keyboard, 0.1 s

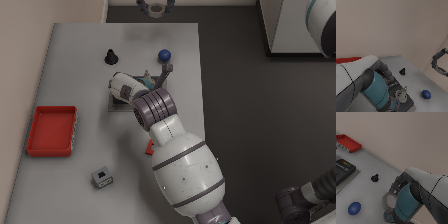R -39 903 1162, 1 100 -1, -100 1 4, 49, tips 21 20 153, 30 91 154, 5 89 155. L -82 935 861, 25 68 69, 94 0 -33, 52, tips 21 -23 154, 30 -94 155, 6 -95 154. Camera 1050, 0 78 63, 100 0 0

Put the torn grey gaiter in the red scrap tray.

R> x15 L> d3 f6 w11 x12 thumb 0 3 0 index 0 -3 0 middle 0 -2 0
